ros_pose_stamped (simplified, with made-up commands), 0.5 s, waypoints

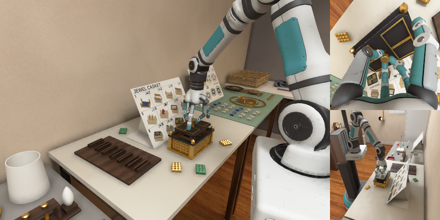R 423 -320 144, 0 0 -100, 96 -27 0, 16, tips 0 -16 146, 89 -29 145, 10 12 146, -9 12 146, -89 -29 145. Base. Camera 221 559 518, 35 -87 -35, -92 -38 5
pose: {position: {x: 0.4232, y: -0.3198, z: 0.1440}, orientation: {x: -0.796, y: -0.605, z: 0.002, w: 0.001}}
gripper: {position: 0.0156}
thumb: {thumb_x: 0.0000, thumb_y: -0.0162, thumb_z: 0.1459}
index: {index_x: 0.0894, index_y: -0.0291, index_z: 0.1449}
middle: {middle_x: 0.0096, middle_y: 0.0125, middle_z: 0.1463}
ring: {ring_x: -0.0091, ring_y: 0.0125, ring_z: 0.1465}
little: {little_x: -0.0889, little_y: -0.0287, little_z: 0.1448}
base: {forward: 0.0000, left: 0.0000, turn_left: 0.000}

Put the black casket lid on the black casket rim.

pose: {position: {x: 0.4251, y: -0.3218, z: 0.1289}, orientation: {x: -0.799, y: -0.601, z: 0.002, w: 0.001}}
gripper: {position: 0.0011}
thumb: {thumb_x: 0.0000, thumb_y: 0.0049, thumb_z: 0.1326}
index: {index_x: 0.0901, index_y: -0.0291, index_z: 0.1450}
middle: {middle_x: -0.0012, middle_y: -0.0037, middle_z: 0.1344}
ring: {ring_x: 0.0025, ring_y: -0.0040, ring_z: 0.1340}
little: {little_x: -0.0886, little_y: -0.0285, little_z: 0.1449}
base: {forward: 0.0001, left: -0.0001, turn_left: 0.000}
